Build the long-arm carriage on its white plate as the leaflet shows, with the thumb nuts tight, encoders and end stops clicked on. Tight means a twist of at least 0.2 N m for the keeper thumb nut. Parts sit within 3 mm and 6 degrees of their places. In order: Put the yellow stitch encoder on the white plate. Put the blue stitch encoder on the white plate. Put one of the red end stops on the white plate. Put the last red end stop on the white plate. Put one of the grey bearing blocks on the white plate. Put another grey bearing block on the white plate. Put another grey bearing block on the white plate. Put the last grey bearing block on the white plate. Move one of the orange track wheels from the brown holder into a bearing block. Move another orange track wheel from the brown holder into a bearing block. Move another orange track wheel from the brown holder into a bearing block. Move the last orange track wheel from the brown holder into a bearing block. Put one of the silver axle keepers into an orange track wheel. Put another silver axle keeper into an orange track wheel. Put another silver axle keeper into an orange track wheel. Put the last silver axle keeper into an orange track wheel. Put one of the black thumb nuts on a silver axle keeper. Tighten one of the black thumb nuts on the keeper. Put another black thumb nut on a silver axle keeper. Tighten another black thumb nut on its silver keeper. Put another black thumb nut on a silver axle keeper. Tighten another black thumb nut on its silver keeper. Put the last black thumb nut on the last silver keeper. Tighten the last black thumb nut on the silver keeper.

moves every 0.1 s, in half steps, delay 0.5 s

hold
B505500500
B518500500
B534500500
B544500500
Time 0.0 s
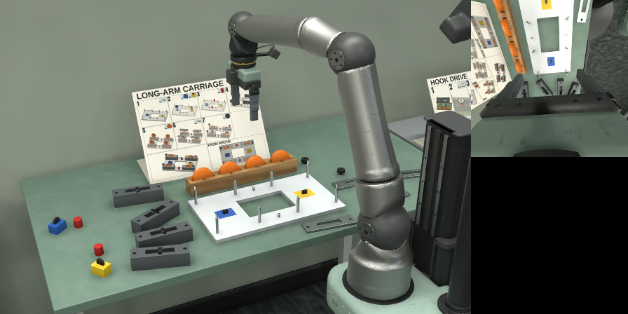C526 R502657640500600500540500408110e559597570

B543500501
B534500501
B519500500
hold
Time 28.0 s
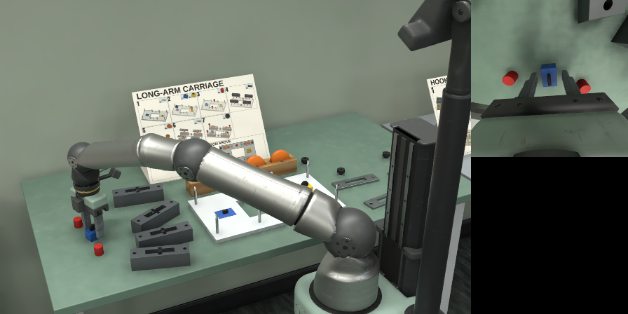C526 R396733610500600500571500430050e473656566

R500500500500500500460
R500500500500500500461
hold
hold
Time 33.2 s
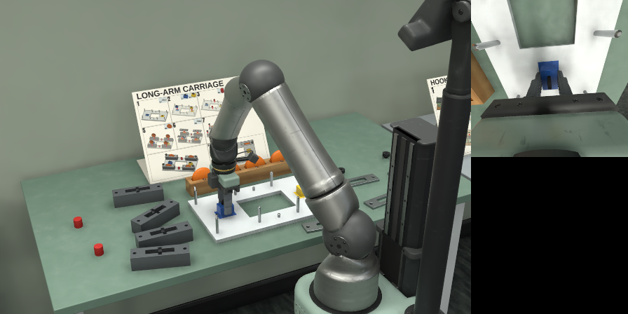C526 R487730632499600499541500409029e512611570

R500502500
R500498500
R500496500
hold
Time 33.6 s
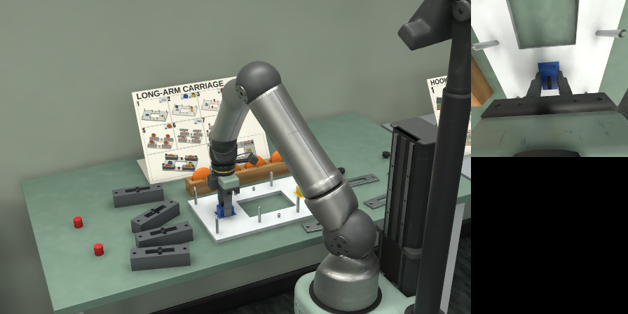C526 R486731632499600500541500409029e510612570

hold
R500496500500500500515
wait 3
R501482498
R500452500
R486438492
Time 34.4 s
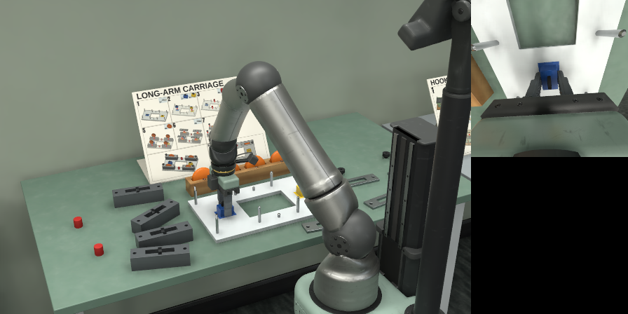C526 R486731633500600500541500409044e510612570

R459446479
R433464467
R419482459
R412492456
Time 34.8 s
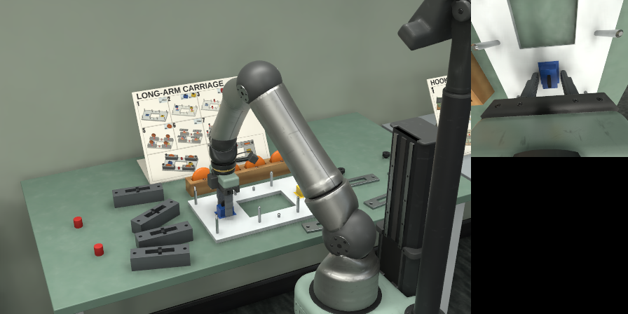C526 R486729632499600500541500409044e511611569

R408498455
R410500456
R411502454
R411504454e458526477
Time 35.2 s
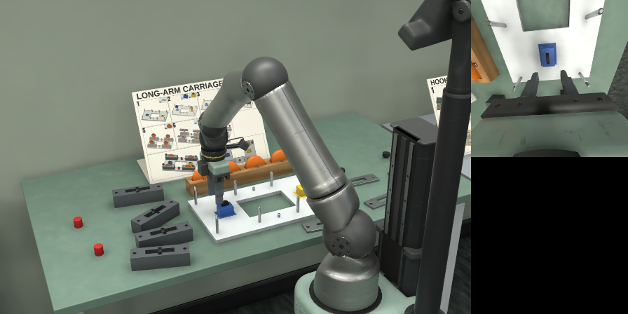C526 R478718628499600500541500409044e512607562

R410506456
R410506456
R412508456
R411510454500500500500
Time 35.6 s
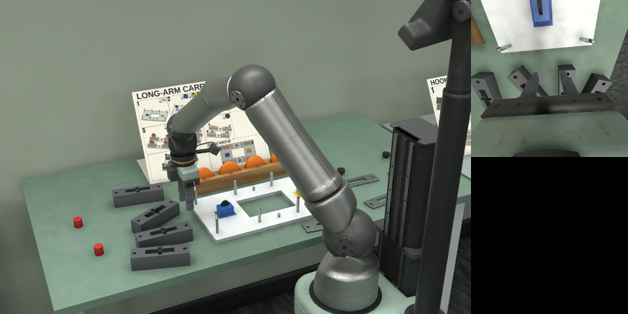C526 R458717618500600500541500409044e505610557

R410512456
R412514456
R412518456
R421522460
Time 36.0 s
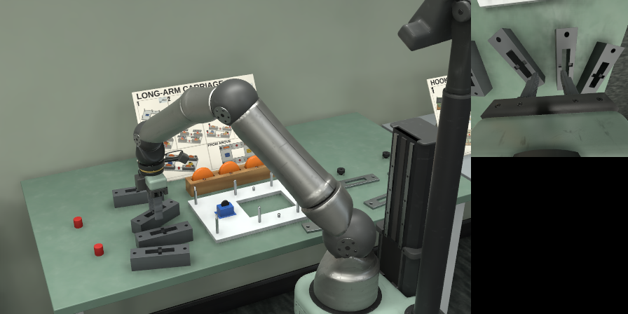C526 R438718608500600500541500409044e496617553

R437526469
R459520479
R482510491
hold
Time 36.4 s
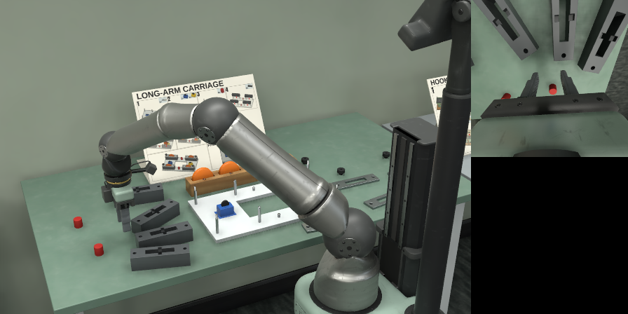C526 R418720598500600500541500409044e486626550

hold
R499524502
R499546502
R499544502
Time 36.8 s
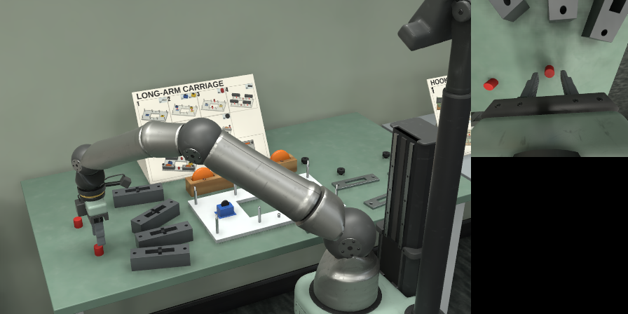C526 R404725590500600500541500409044e478636549

R500526500e490514494
R500514500e492510493
R498508499e496504499
R499502502e499502502
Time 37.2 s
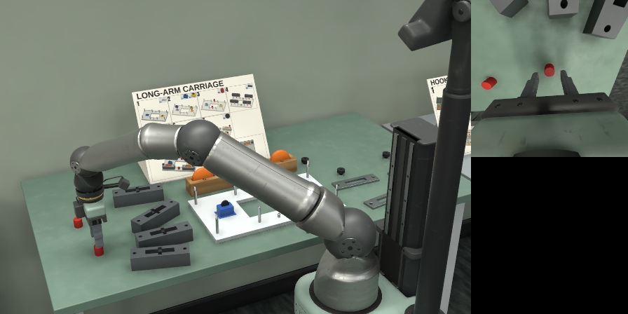C526 R403727590500600500541500409044e478637549

R500502500
R501500498500500500460
R500498500500500500460
R500500500500500500460
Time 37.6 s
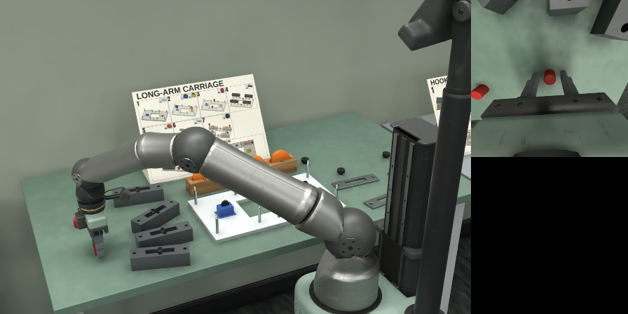C526 R403734590500600500541500409044e475641549

hold
hold
hold
hold
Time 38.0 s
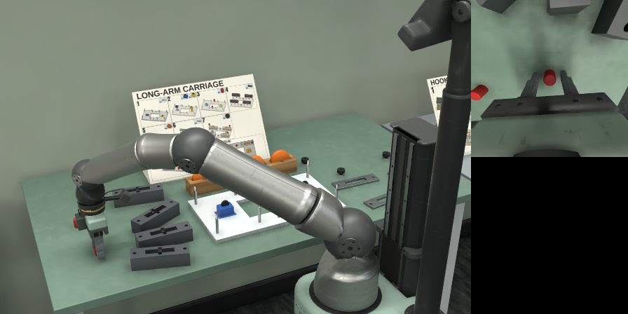C526 R403735590500600500541500409040e475641549

R507464503
R521430506
R544420513
R564428519
R579438523
R589452525
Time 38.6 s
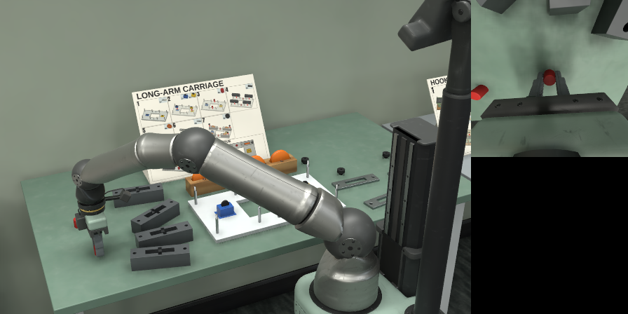C526 R403735590500600500541500409022e475641549

R595462527
R597468528
R599476528
R598482530
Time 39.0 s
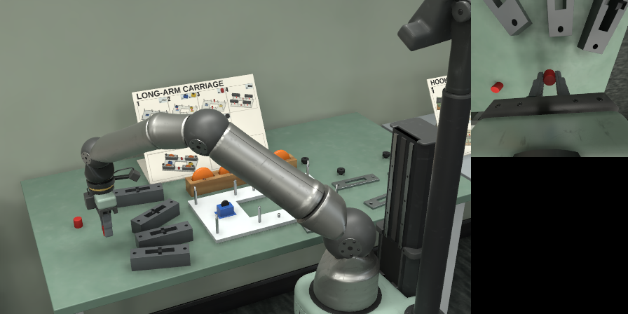C526 R412719593499600500541500409022e484628548

R600486529e555462498
R600488529
R599492528
R600498529
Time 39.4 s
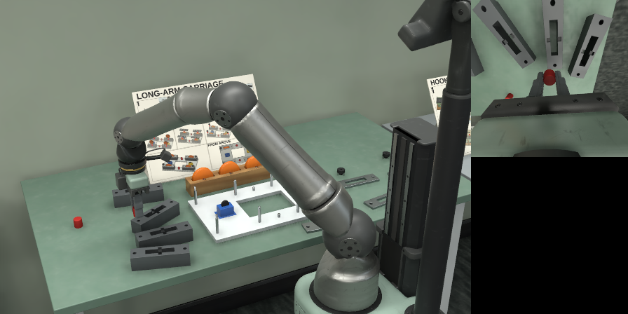C526 R433710599499600500541500409022e498614548

R600502529
R600502529
R600506529
R600512529
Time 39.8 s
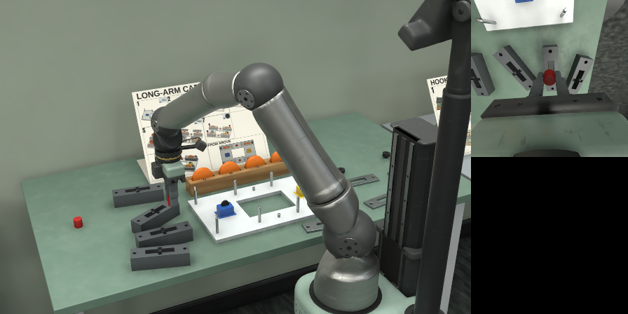C526 R455706606499600500541500409022e511605549

R600516529
R599520528
R597526528
R595532527
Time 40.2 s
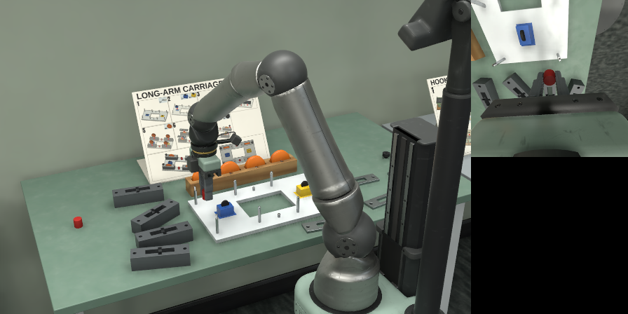C526 R478706613499600500541500409022e523599550

R588542526
R580552525
R558554517
R535546510
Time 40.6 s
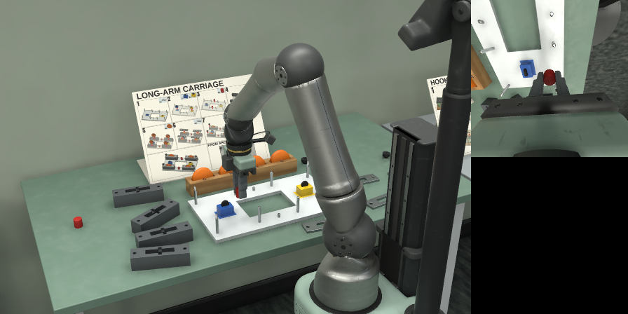C526 R500710619499600500541500409022e531597553

R516528504
hold
hold
hold
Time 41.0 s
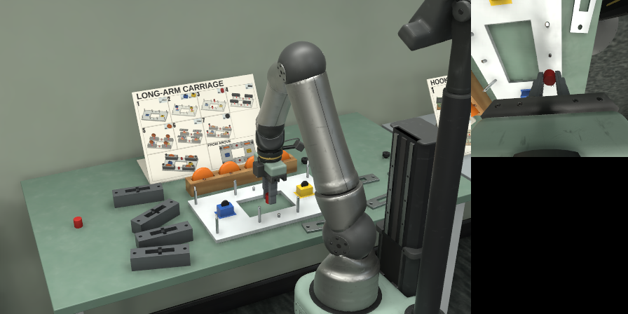C526 R520719625500600499541500409022e532599560

R500504500
R498510499
R498522499
R500530500
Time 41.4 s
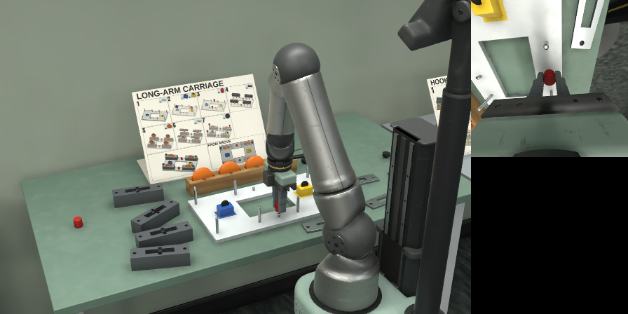C526 R525726626500600500541500409022e530601565

R500524500
R500514500
hold
hold
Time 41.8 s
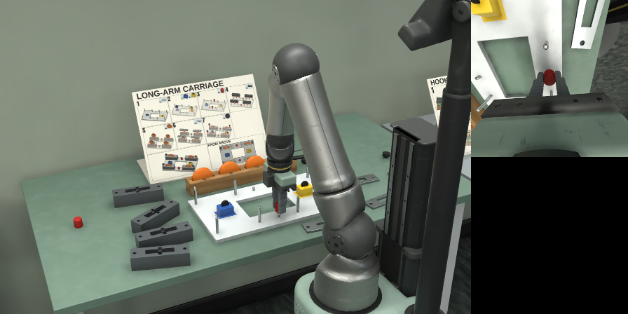C526 R525727626500600500541500409022e529601566

R500502500
R500498500
R500496500
hold
